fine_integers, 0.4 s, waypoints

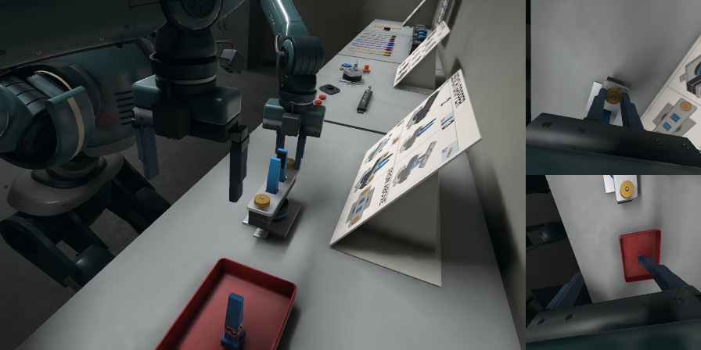R 342 -279 194, 0 -1 -100, 99 -12 1, 110. L 441 -21 96, 0 -1 -100, 100 -5 1, 27. Base. Camera 485 -604 428, -13 83 -54, 98 20 7
34160,-27943,19376,23452,20769,-20,10992,44134,-2110,9556,22659,21646,-15,2683,0,0,0

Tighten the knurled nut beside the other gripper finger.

34203,-27954,19377,23454,20769,-23,10992,44183,-2055,9553,29593,10324,77,0,3,-4,-1
